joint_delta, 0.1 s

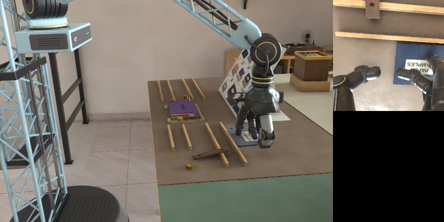R joints 46 75 32 61 -38 55 -108, 794 -443 22, 0 1 -100, -9 100 1, 31, tips 0 -28 158, 30 91 178, 0 26 161, -30 91 178. Torso joints 665. Camera 526 -1330 448, -1 94 -34, 100 -1 -3

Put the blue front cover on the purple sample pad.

R497500496503496494506500t500500500i500498501m500500500r500499501
